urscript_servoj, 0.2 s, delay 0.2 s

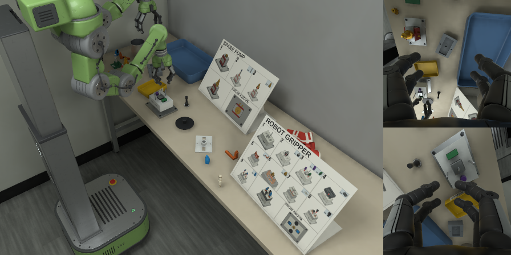R joints -24 -10 56 66 121 145 -6, 470 -30 145, 4 -1 -100, -89 46 -4, 26, tips 18 -20 146, 18 21 146, -18 21 146, -18 -20 146. L joints 9 16 68 31 114 155 -73, 584 281 269, 0 0 -100, 100 4 0, 95, tips 18 56 147, 18 -55 147, -18 -55 147, -18 55 147. Torso joints 798. Base. Camera -256 -1252 1124, 43 60 -68, 81 -59 -1
servoj([-0.4216, -0.1667, 0.9853, 1.1569, 2.1079, 2.5274, -0.1124]) # right
rq_move(203) # right
set_thumb([0.018, -0.020, 0.146]) # right
set_index([0.018, 0.021, 0.146]) # right
set_middle([-0.018, 0.021, 0.146]) # right
set_ring([-0.018, -0.020, 0.146]) # right
servoj([0.1635, 0.2871, 1.1895, 0.5373, 1.9858, 2.7092, -1.2810]) # left
rq_move(63) # left
set_thumb([0.018, 0.056, 0.147]) # left
set_index([0.018, -0.055, 0.147]) # left
set_middle([-0.018, -0.055, 0.147]) # left
set_ring([-0.018, 0.055, 0.147]) # left
set_torso([0.798])
set_base([0.000, 0.000, 0.0000])

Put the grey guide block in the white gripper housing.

servoj([-0.2677, -0.0104, 1.1013, 0.9775, 1.9137, 2.7628, -0.1933]) # right
rq_move(205) # right
servoj([0.1505, 0.2324, 1.0419, 0.6940, 2.1010, 2.5738, -0.8576]) # left
rq_move(14) # left
set_thumb([0.018, 0.068, 0.147]) # left
set_index([0.018, -0.067, 0.147]) # left
set_middle([-0.018, -0.067, 0.147]) # left
set_ring([-0.018, 0.067, 0.146]) # left
set_torso([0.797])
set_base([0.000, 0.000, -0.0001])
